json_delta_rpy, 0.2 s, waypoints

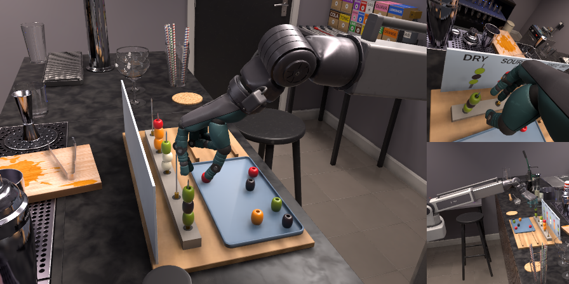R 802 -238 133, 13 8 -99, 56 -83 1, 25, tips 15 28 122, 24 67 123, 6 67 123, -9 32 79, -18 32 70. Base. Camera 1088 220 471, -50 -73 -47, -84 55 4

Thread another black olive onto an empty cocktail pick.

{"arm": {"position": {"x": -43.7, "y": -14.1, "z": -8.8}, "rotation": {"roll": 1.4, "pitch": -1.4, "yaw": 0.0}, "thumb": {"thumb_x": 0.1, "thumb_y": -0.1, "thumb_z": 0.0}, "index": {"index_x": 0.0, "index_y": -0.5, "index_z": 0.0}, "middle": {"middle_x": 0.0, "middle_y": 0.1, "middle_z": 0.0}, "ring": {"ring_x": -0.1, "ring_y": -0.1, "ring_z": -0.4}, "little": {"little_x": 0.3, "little_y": 0.1, "little_z": 0.5}}, "base": {"forward": -0.1, "left": -0.1, "turn_left": 0.0}}
